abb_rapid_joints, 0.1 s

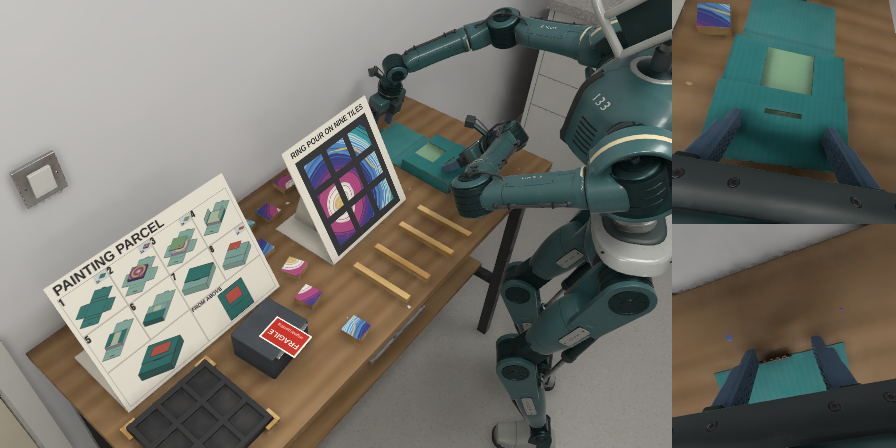R joints 80 34 -106 54 86 -61 56, 613 -323 26, 16 -9 -98, -51 -86 0, 59. L joints 65 -5 -105 97 22 -75 86, 370 -179 53, 57 -35 -75, -51 -86 1, 90. Torso joints 438. Base. Camera 367 1168 1129, 17 -68 -71, -97 -25 0
T_ROB_R: MoveAbsJ [80.1,33.6,-106.1,54.4,86.4,-61.4,55.8], vmax, fine, tool0;
T_ROB_R: g_MoveTo 59.3;
T_ROB_L: MoveAbsJ [64.8,-5.4,-104.6,97.0,21.5,-75.0,85.6], vmax, fine, tool0;
T_ROB_L: g_MoveTo 90.1;
Set_torso [437.7];
Set_base [0.0,0.0,0.0];

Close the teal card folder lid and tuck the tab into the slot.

T_ROB_R: MoveAbsJ [78.9,32.8,-106.3,53.7,85.4,-59.8,56.5], vmax, fine, tool0;
T_ROB_R: g_MoveTo 60.1;
T_ROB_L: MoveAbsJ [64.3,-5.0,-104.5,96.7,22.0,-73.6,85.6], vmax, fine, tool0;
T_ROB_L: g_MoveTo 89.6;
Set_base [0.0,0.1,0.0];
